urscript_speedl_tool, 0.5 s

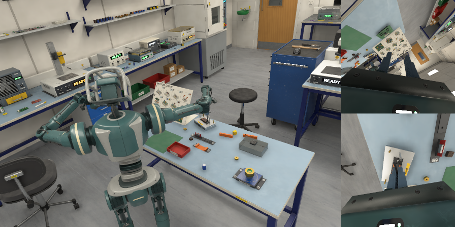R 176 976 1650, 0 100 0, -58 0 -82, 3. L -571 743 1557, 49 55 68, -27 -65 71, 36. Base. Camera 1883, -6 50 87, 99 12 0

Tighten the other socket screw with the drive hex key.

speedl(in_tool([-0.001, 0.000, 0.001, 0.01, 0.00, -1.87]), a=5) # right
rq_move(254) # right
speedl(in_tool([0.000, 0.000, 0.000, 0.00, 0.00, 0.00]), a=5) # left
rq_move(172) # left
set_base([0.000, 0.000, 0.000])
